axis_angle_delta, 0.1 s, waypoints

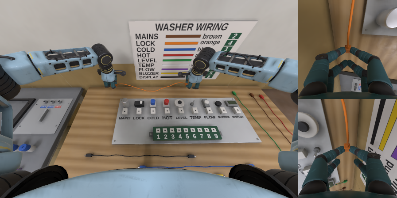R 565 -261 115, 29 -13 -95, 95 -2 30, 7, tips 19 -12 130, 19 11 130, -19 25 131, -19 -27 131. L 560 225 115, 17 14 -97, -98 -1 -18, 7, tips 19 13 130, 19 -11 131, -19 -4 130, -19 5 130. Base. Camera 128 0 561, 58 0 -81, -1 -100 0

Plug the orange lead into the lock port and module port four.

right position: -0.7 1.0 1.7; rotation: 0.96 -0.28 0.05 21.4; gripper: 0.0; thumb: 0.0 1.9 -0.9; index: 0.0 -3.3 -2.1; middle: 0.0 0.0 0.0; ring: 0.0 0.0 0.0
left position: -0.2 -1.3 1.8; rotation: -0.93 -0.31 -0.22 20.6; gripper: 0.0; thumb: 0.0 -2.3 -1.2; index: 0.0 3.5 -2.4; middle: 0.0 3.1 -2.4; ring: 0.0 -3.1 -2.3
base: 0.1 0.0 0.0
